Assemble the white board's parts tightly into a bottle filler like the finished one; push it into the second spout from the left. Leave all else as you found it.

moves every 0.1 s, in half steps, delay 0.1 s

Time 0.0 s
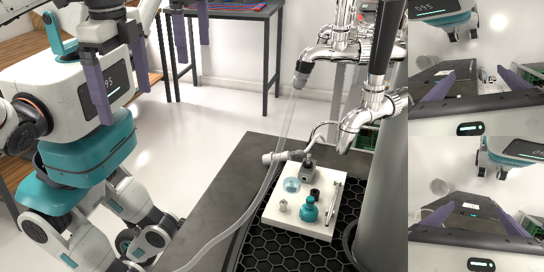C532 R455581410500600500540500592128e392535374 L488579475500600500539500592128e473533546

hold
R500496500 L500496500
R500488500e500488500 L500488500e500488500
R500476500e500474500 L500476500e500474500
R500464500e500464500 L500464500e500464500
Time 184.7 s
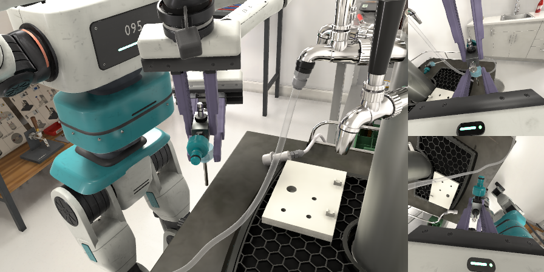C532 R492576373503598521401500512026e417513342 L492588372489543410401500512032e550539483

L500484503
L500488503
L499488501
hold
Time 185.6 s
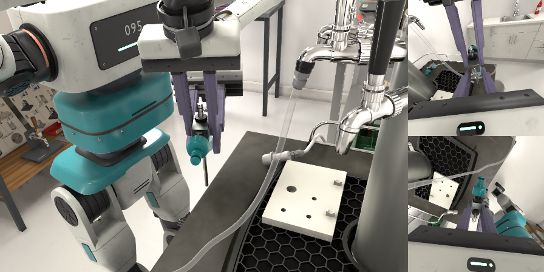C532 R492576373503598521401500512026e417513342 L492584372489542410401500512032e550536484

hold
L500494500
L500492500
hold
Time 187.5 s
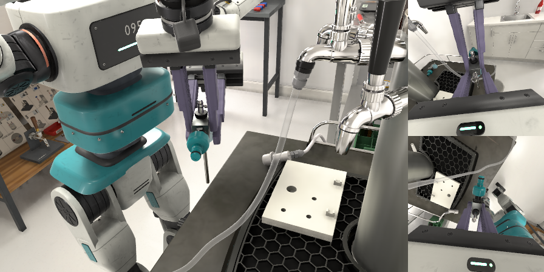C532 R492574373504598520401501512026e417513343 L492580372489544411401500512032e548529485

L499498499
L499504501
L499506501
hold
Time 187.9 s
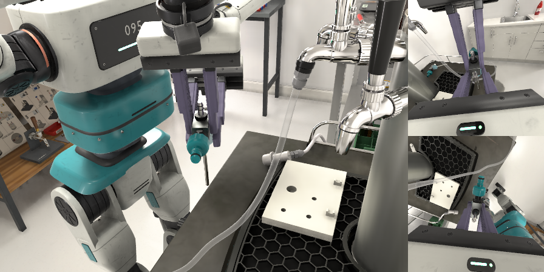C532 R492575373503598520401501512026e417513343 L492581372489542410401500512032e549532485

hold
hold
L500502503
L501504501
hold
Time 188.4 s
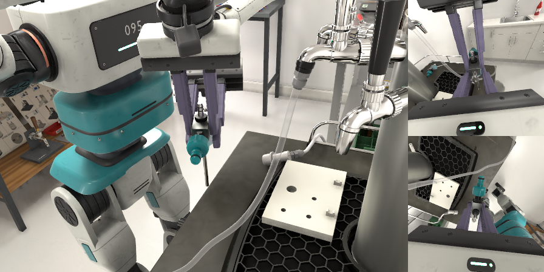C532 R492575373503598520401501512026e417513343 L492582372489542410401500512032e549533485

hold
hold
R500504500 L500504500
R500516500e500514500 L500516500e500514500
R500530500e501532501 L501532501e500530500
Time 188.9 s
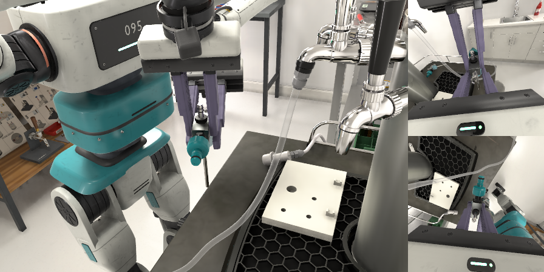C532 R492576373503598520401501512026e417513342 L492582372489542410401500512032e549534485

R500544500e501542499 L500544500e500544500
R500548500e501544499 L500548500e501550499
R500548500e501544499 L500548500e501548499
R500542500e500542500 L499542501e500542500
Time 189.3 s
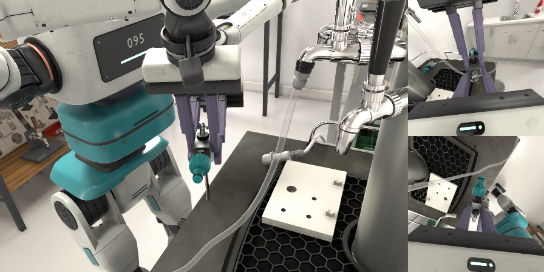C532 R492585373503598520401500512026e417522342 L492591372489542410401500512032e550543484

R500540500e500540500 L499540501e500540500
R500538500e500540500 L499538501e500540500
R500538500e501538501 L500538500e500538503
R500528500e500536503 L500528500e498530504
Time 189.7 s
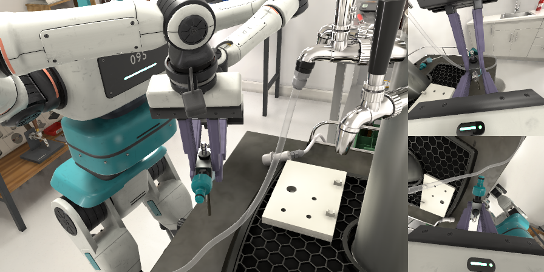C532 R492595373503598520401500512026e417531342 L492601372489542410401500512032e550552484

R500514500e500522503 L501514501e498516504
Re501506501 Le499502501
hold
hold
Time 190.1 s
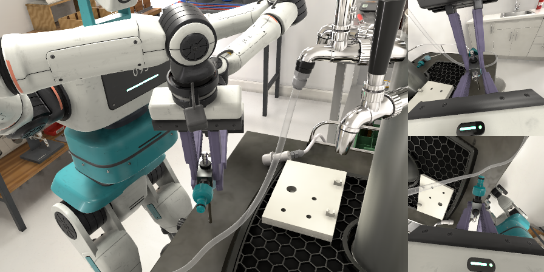C532 R492598373503598520401501512026e417536342 L492605372489542410401500512032e549556485

hold
L500500500500500500510
L499500501500500500508
hold
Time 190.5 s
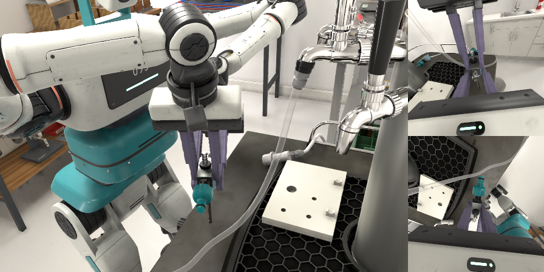C532 R492599373503598520401501512026e417536342 L492605372489542410401500512032e549556485

hold
hold
hold
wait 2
R500496500 L500498500
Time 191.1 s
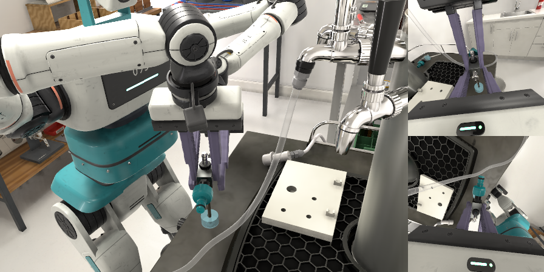C532 R492599373503598520401500512026e417536342 L492605372489542410401500512040e549556485

R500486500e501488501 L500488500e500490500
R500470500e501472501 L500472500e500474500
R500456500e501460501 L500458500e499458501
R499450501e501458501 L500450500e499452501
